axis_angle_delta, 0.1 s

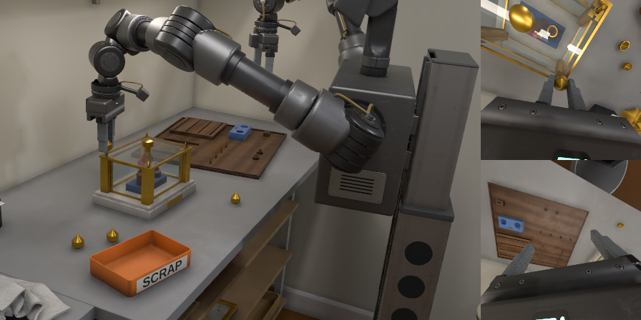R 367 -286 1082, 0 0 -100, -46 89 0, 110. L 642 157 954, 1 0 -100, -5 100 0, 25. Base. Camera 47 1338 1423, 20 -91 -35, -97 -25 8

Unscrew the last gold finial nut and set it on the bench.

right position: -0.1 0.0 0.0
left position: -0.2 0.7 2.2; rotation: 0.00 0.00 -1.00 5.0; gripper: 1.7
base: 0.0 0.0 0.0
